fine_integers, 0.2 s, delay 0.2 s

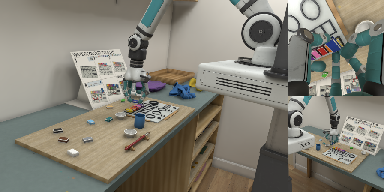R 529 82 90, 0 1 -100, 94 34 0, 24, tips 0 -31 146, 26 -8 108, 8 12 146, -9 12 147, -26 -8 109. Base. Camera -186 875 406, 62 -74 -27, -75 -65 9
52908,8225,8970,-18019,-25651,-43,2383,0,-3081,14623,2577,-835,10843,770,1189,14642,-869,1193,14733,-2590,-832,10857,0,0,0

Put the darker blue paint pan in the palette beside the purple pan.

57698,-1670,7478,-19281,-24776,-56,883,0,-2327,14314,2537,-792,10849,523,587,14310,-730,772,14526,-2600,-832,10849,-2,1,0
